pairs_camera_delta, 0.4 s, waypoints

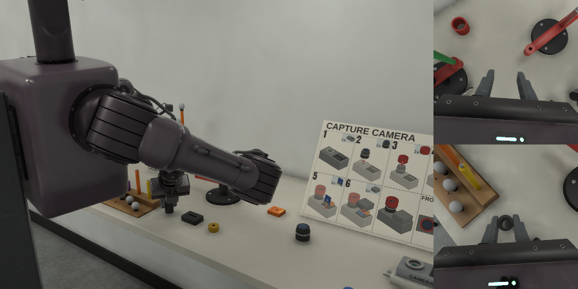R -148 180 1315, -12 60 79, 97 -10 23, 26. L -151 36 1494, 55 76 35, 16 32 -93, 42. Base. Camera 1483, -3 -94 -33

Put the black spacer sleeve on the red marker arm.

R: position x=+34 y=-78 z=-4 rotation rx=+0.2 ry=+0.1 rz=+0.0 grip=-26 | L: position x=+0 y=+0 z=+1 rotation rx=-0.2 ry=+0.6 rz=+0.4
